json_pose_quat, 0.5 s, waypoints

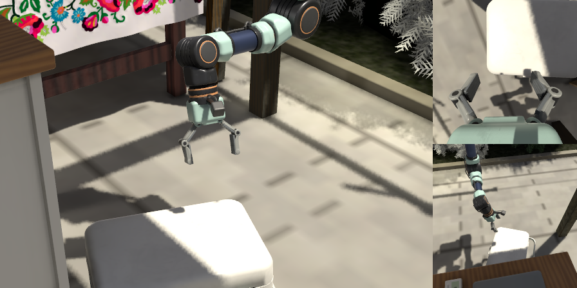R 317 100 470, 11 37 -93, 95 -31 -1, 96. Base. Camera 1118 1077 1277, -55 -66 -52, -77 63 1
{"arm": {"position": [0.317, 0.100, 0.470], "rotation": [0.119, -0.795, -0.574, -0.152], "gripper": 0.096}, "base": [0.000, 0.000, 0.000]}

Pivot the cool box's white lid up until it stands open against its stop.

{"arm": {"position": [0.381, -0.015, 0.362], "rotation": [0.120, -0.811, -0.544, -0.176]}}
